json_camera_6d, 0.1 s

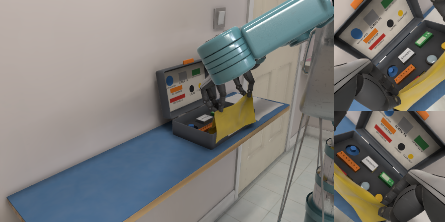R 300 -64 1068, 21 95 22, -69 -1 73, 0, tips 16 29 124, 20 44 123, 5 44 124. L 166 -9 942, 20 96 21, 69 1 -72, 0, tips 16 -29 124, 21 -43 123, 5 -42 123. Base. Camera 488, -3 -92 -38
{"right": {"position": [0.300, -0.064, 1.068], "rotation": [-0.694, 0.301, -0.654, -0.689, -0.013, 0.725], "gripper": 0.000, "thumb": [0.016, 0.029, 0.124], "index": [0.020, 0.044, 0.123], "middle": [0.005, 0.044, 0.124]}, "left": {"position": [0.166, -0.009, 0.942], "rotation": [0.696, -0.291, 0.656, 0.689, 0.013, -0.725], "gripper": 0.000, "thumb": [0.016, -0.029, 0.124], "index": [0.021, -0.043, 0.123], "middle": [0.005, -0.042, 0.123]}, "base": [0.000, 0.000, 0.000]}

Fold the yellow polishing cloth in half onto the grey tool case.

{"right": {"position": [0.272, -0.057, 1.100], "rotation": [-0.695, 0.293, -0.657, -0.705, -0.096, 0.703], "gripper": 0.000, "thumb": [0.017, 0.046, 0.118], "index": [0.019, 0.034, 0.118], "middle": [0.005, 0.041, 0.122]}, "left": {"position": [0.139, -0.001, 0.974], "rotation": [0.695, -0.293, 0.656, 0.704, 0.098, -0.703], "gripper": 0.000, "thumb": [0.017, -0.046, 0.119], "index": [0.020, -0.034, 0.119], "middle": [0.005, -0.040, 0.122]}, "base": [0.000, 0.000, 0.000]}
